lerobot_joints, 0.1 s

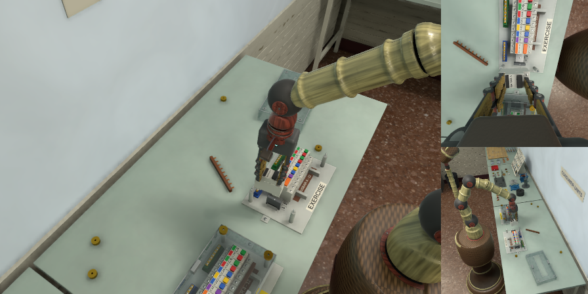R joints 8 -12 32 110 0 49 88, 447 -54 184, 2 0 -100, -99 10 -2, 43. Torso joints 246. Base. Camera 371 571 975, 23 -63 -74, -94 -34 0
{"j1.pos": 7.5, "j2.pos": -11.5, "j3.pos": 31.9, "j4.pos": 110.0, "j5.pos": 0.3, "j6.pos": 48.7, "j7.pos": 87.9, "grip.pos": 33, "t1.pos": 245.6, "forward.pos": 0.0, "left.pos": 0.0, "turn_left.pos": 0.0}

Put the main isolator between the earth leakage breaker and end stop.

{"j1.pos": 10.1, "j2.pos": -12.0, "j3.pos": 33.0, "j4.pos": 111.8, "j5.pos": -0.3, "j6.pos": 46.8, "j7.pos": 91.4, "grip.pos": 25, "t1.pos": 245.6, "forward.pos": 0.0, "left.pos": -0.1, "turn_left.pos": 0.0}
